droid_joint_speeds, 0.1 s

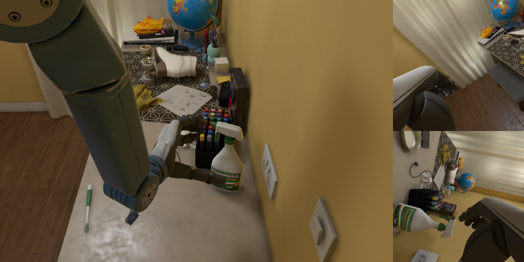R joints -17 129 -56 122 -38 -62 105, 463 -845 1050, 32 -84 -43, 94 32 7, 136, tips 21 -15 175, 30 149 177, 5 149 178, -18 150 172, -40 147 146. L joints 85 11 -62 83 46 -99 58, 842 -65 1248, 0 0 -100, -100 0 0, 136, tips 22 16 175, 30 -149 177, 6 -149 178, -18 -150 173, -40 -147 146. Torso joints 439. Camera -161 -797 1670, 76 -3 -65, -3 -100 1

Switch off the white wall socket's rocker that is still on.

done
